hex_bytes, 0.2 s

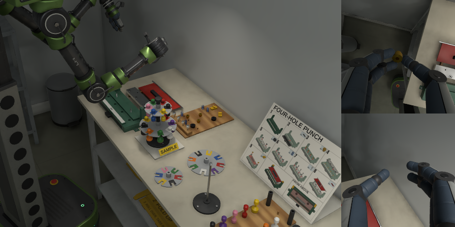R -41 933 1898, 25 23 94, 84 -53 -9, 30, tips 0 -24 145, 12 23 147, -12 24 147. L -264 953 2122, 23 94 26, 65 5 -76, 8, tips 0 14 145, 12 -14 147, -12 -8 144. Base. Camera 2038, 1 58 81, 100 -2 0

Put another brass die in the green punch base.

5C08387858917AB4989CB8007CD80080082D80080082D8007FB7F97FA800800800FFF800800800800800800800800800800800800
